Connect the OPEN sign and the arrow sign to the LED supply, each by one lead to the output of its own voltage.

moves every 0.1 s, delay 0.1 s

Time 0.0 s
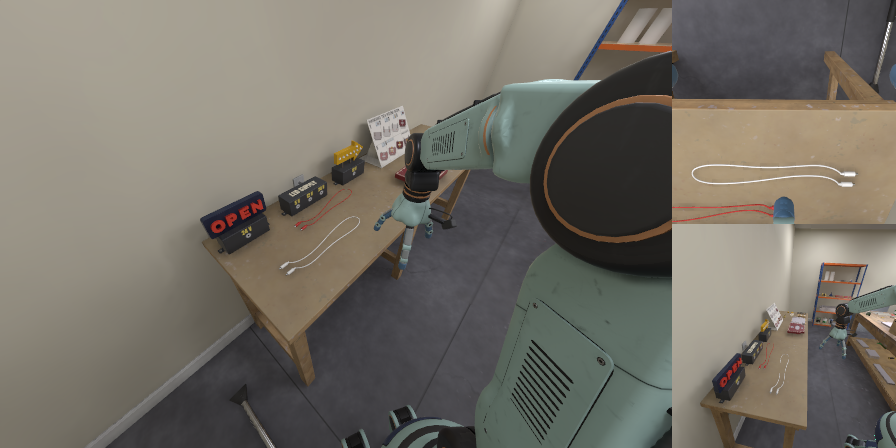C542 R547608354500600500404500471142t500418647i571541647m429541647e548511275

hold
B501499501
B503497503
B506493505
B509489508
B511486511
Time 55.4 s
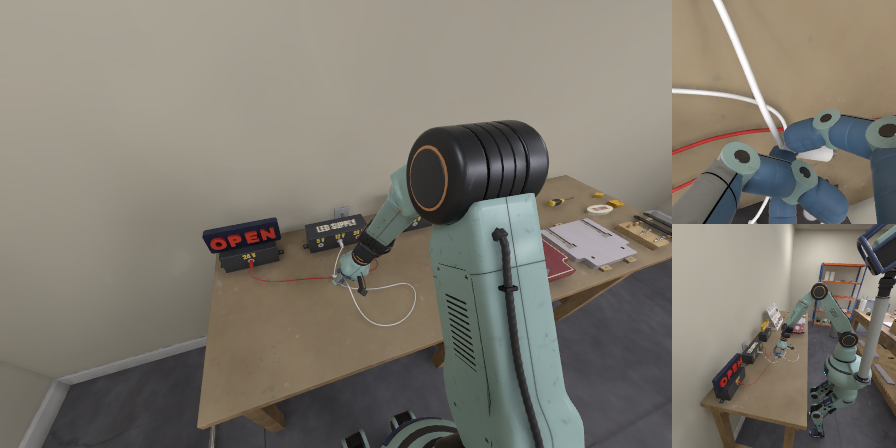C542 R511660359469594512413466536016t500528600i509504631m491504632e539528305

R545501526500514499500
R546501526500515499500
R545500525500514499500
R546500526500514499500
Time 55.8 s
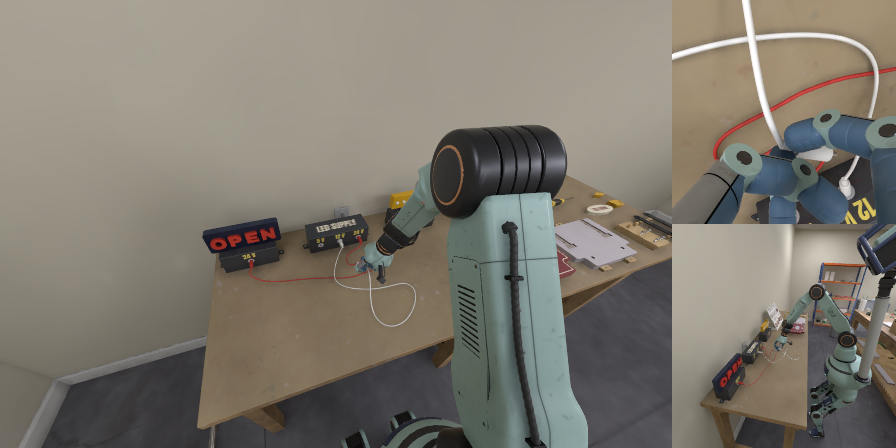C542 R531660371472594518423467554016t500528600i509504631m491504632e547531309

R546500526500515499500
R544500525500515499500
R545500525500514499500
R545500526501514499500
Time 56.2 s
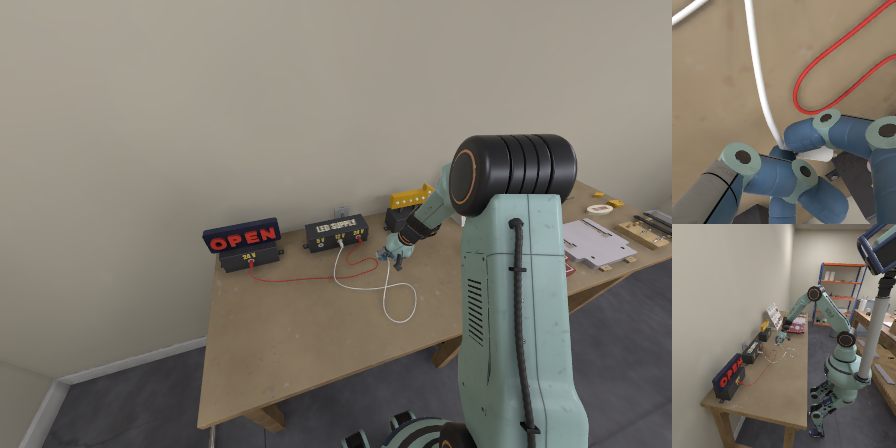C542 R552660382478595523436468570016t500528600i509504631m491504632e556535313

R545501526501515499500
R544501526500514499500
R544500526500514499500
R545500526500515499500
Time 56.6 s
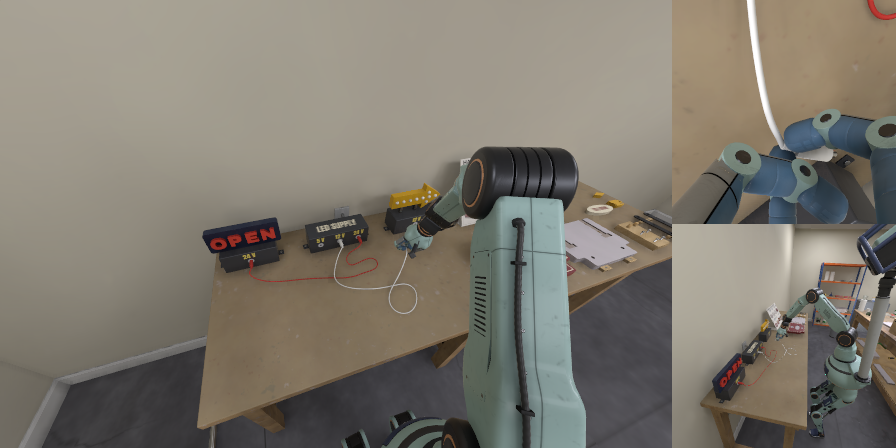C542 R572661394484595527452468582016t500528600i509504631m491504632e564541317

R542502527501514500500
R537505528501512500500
R523510529500509499500
R510514529500505499500
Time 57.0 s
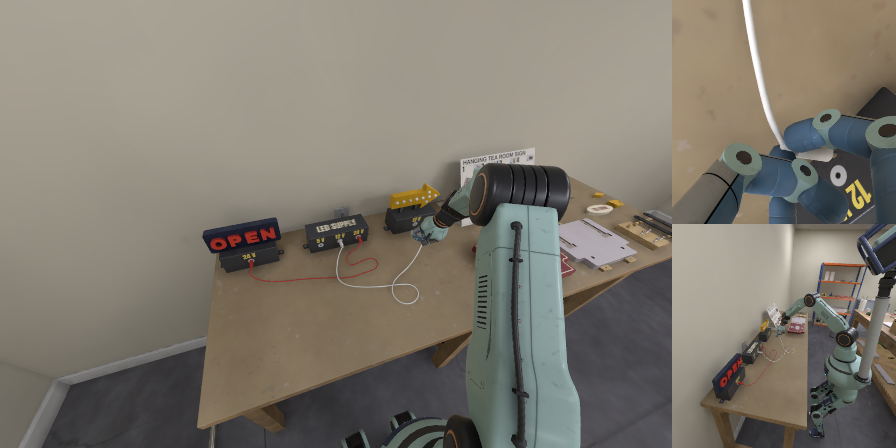C542 R590662406489595530470469590016t500528600i509504631m491504632e572550322

R500514524501502499500
R496511516
R496506508
hold
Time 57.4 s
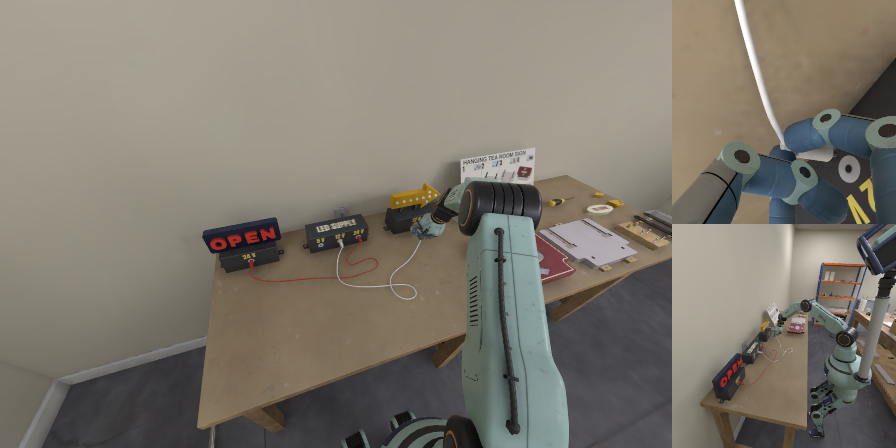C542 R593667416492595530475469592016t500528600i509504631m491504632e573561328

hold
hold
R503498504
R505497508
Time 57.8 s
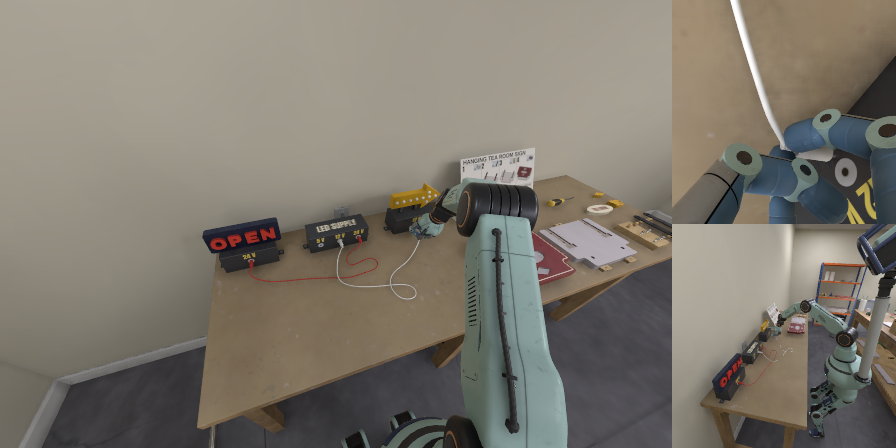C542 R592667417492595530474469591016t500528600i509504631m491504632e573562328

R505497509
R504498509
R501499509
R498499508
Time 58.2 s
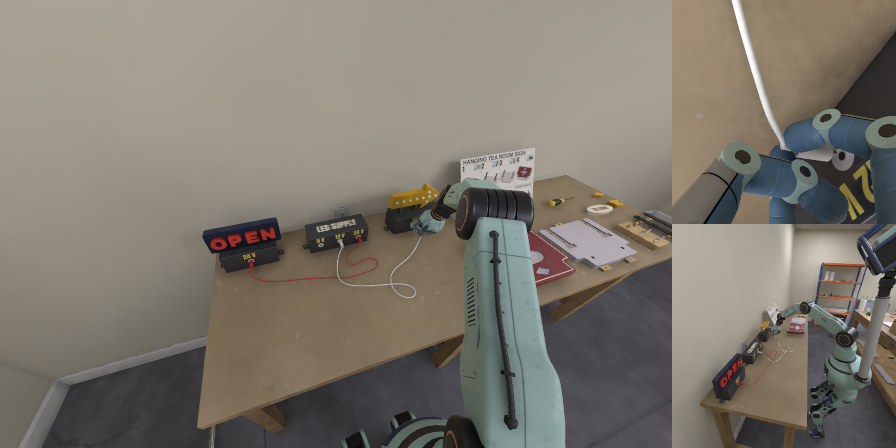C542 R594666421492595530474469591016t500528600i509504631m491504632e574565330

R497499507
R498500507
R497500508
R496499510
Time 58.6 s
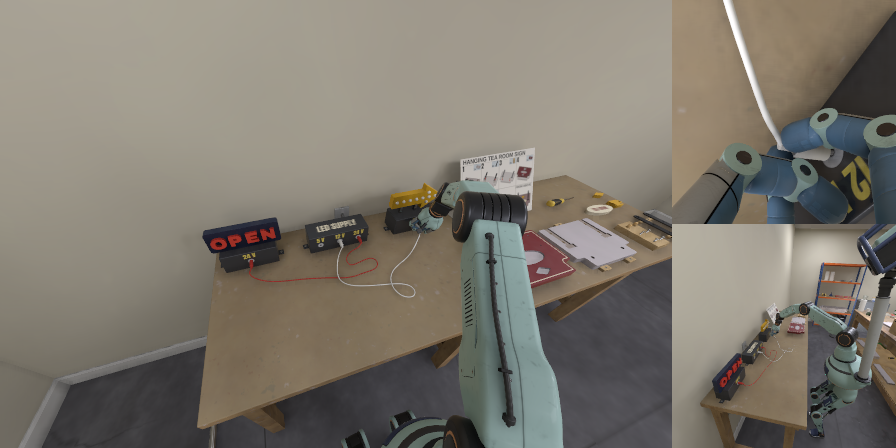C542 R593666424492595530474469591015t500528600i509501630m490502631e574568331

R496500511t500499499
R496500511i497503500m503504500
Rt500499499i498505501
Rt500500499i498507502m503507502
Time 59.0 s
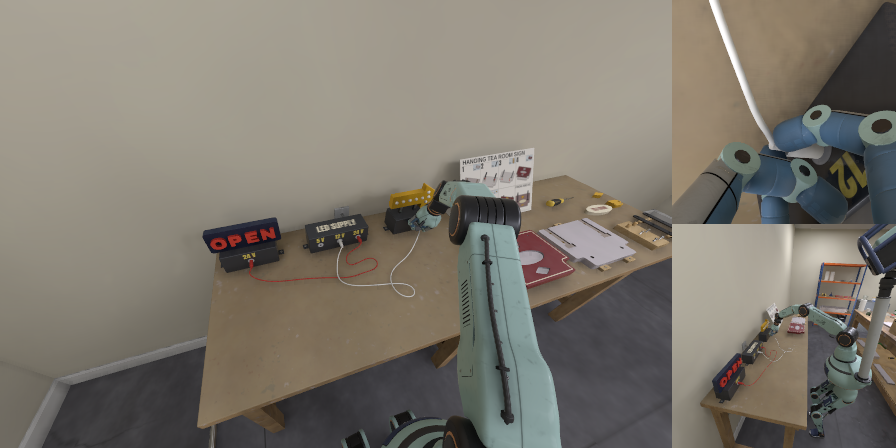C542 R592666427492595530474469591015t500527599i509497628m490498629e573571332

R500500501
R501500496m502507502
R502500494
R502500493
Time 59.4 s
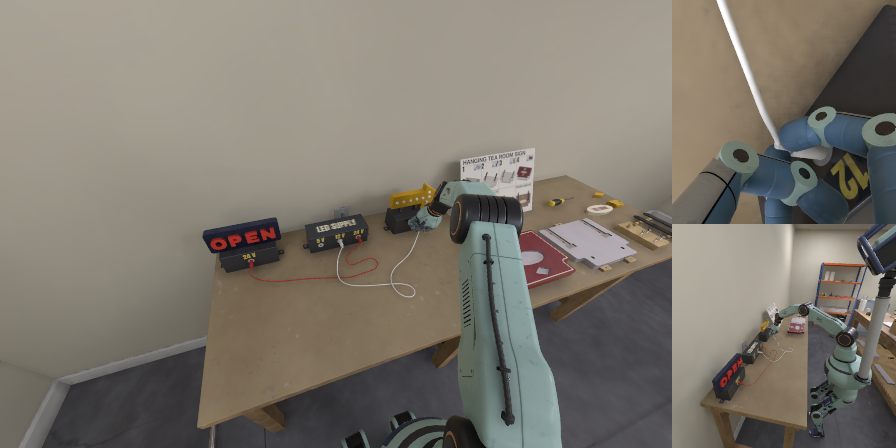C542 R593666425492595531474468591015t500527598i509501631m490502631e574570332

R502500495t500500501i497501499
R501500497t500499499m503499498
Ri496498497
Ri496498497m503499498
Ri505503502m495503502
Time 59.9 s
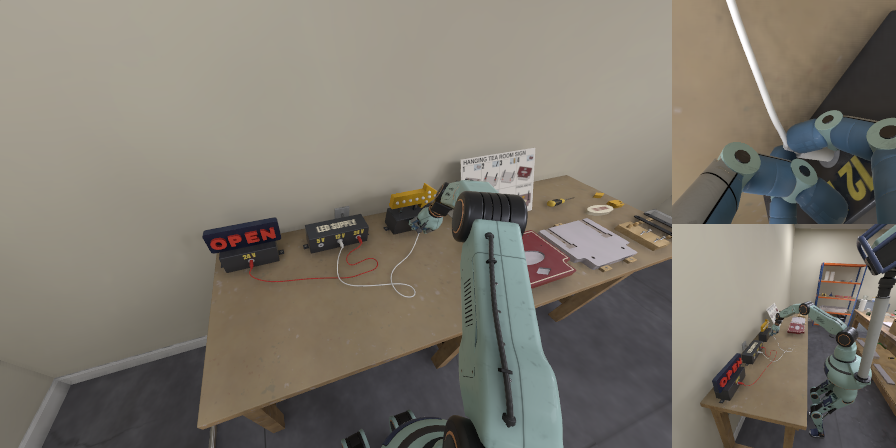C542 R593666423492595531474468591016t500527598i509506632m490505632e574568331

Ri504502499m497502499
Rt500501501i507503504m494504504
Ri507503504m493504504
Rt500501502i507504504m493504504
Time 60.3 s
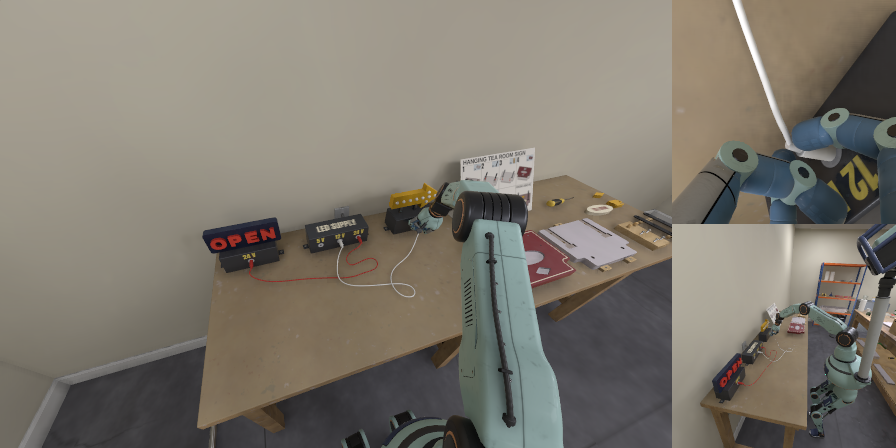C542 R593666423492595530474468591022t500527598i513508633m487507633e574568331

Ri507504504m494504504
Rt500501502i504502503
Rt500500501
Rt500499499i502501502m499501502
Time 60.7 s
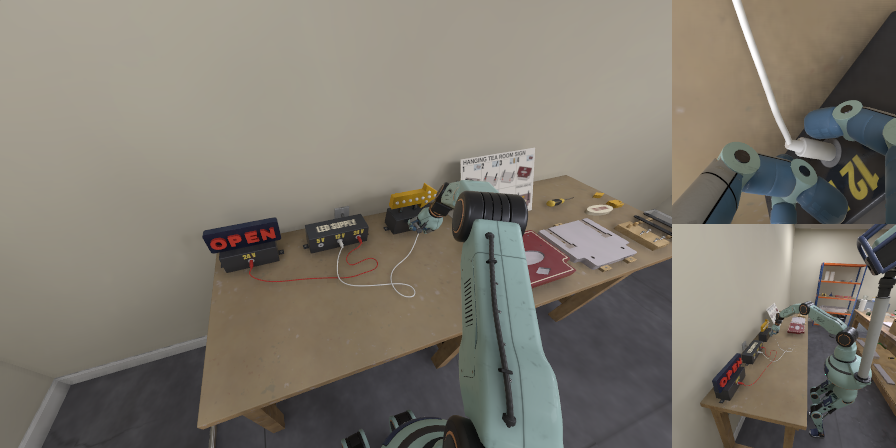C542 R593666423492595530474468591035t500528600i521512638m479512638e574568331

Rt500499499
Rt500499499i501501502m499501502
Rt500500498i501501502m499501502
Rt500500499i501501502m498501502
R500499499t500491512i500500492m500500492
R501495497t500466531i510505498m490505498
R503489493t500445542i516509506m484509506
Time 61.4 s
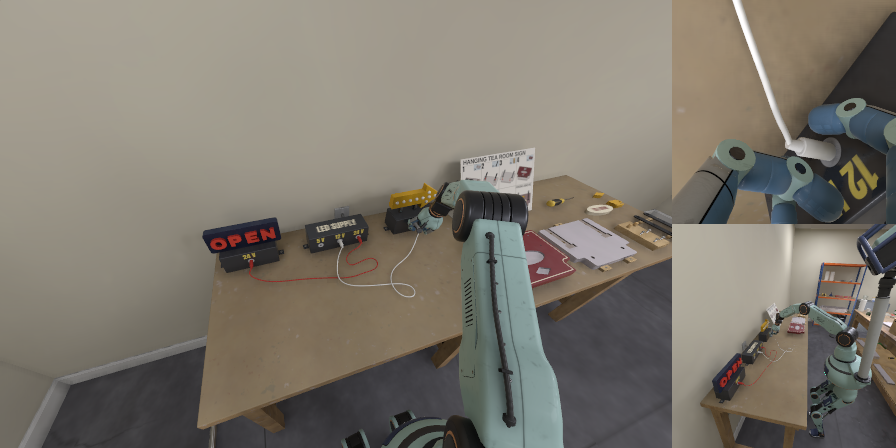C542 R593666423492595530474468591034t500522605i523513638m477513638e574567330

R505479486t500441534
R506470481
R508464476t500480505
R509463474
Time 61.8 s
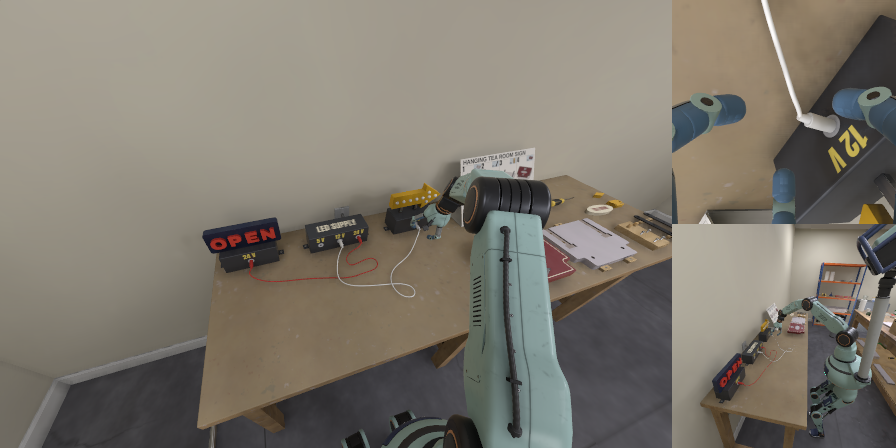C542 R595655416492595531474468591070t500460646i539522646m461522646e574557326

R509461473
R509462473t500498500
R509462473
R508466475
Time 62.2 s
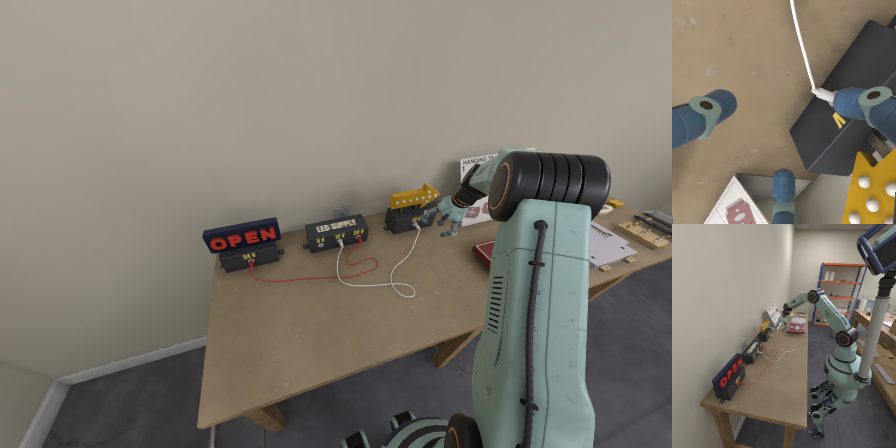C542 R599638404492595531474468591073t500456646i539522646m461523646e573541316

R506475482
R504484489
R502493495
hold
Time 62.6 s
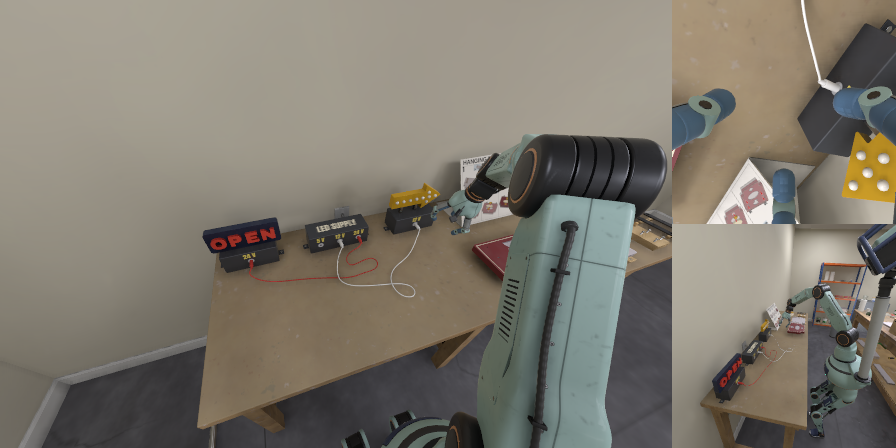C542 R602629397492595531474468591074t500456646i539522646m461523646e572533308

hold
hold
hold
hold
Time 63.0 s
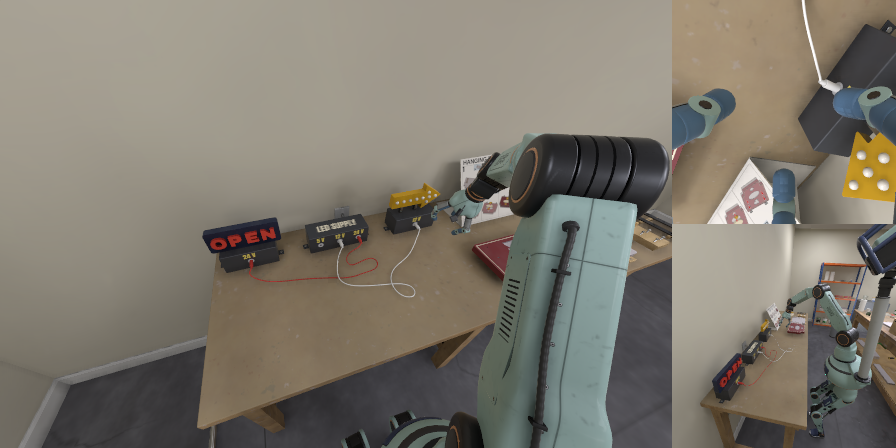C542 R602629397492595531474468591074t500456646i539522646m461523646e572533307

hold
hold
hold
hold
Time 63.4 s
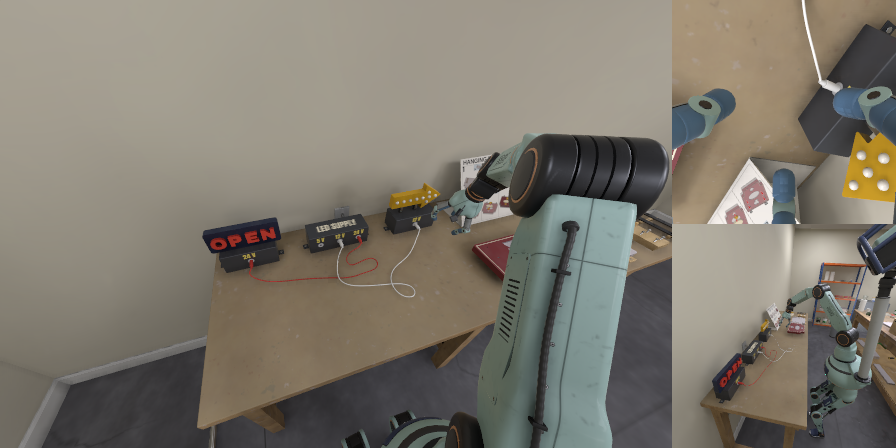C542 R602629397492595531474468591074t500456646i539522646m461523646e572533307

done
